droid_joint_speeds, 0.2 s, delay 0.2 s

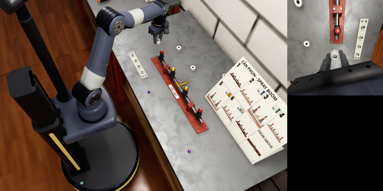R joints -24 38 65 0 76 -84, 540 210 140, 0 0 -100, -95 -31 0, 28. Torso joints 473. Base. Camera 57 -695 1130, 22 50 -84, 92 -40 0

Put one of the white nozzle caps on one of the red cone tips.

[0.26, -0.23, 0.12, 0.01, 0.12, -1.83, 0.85, 0.000, 0.000, 0.000, 0.00]
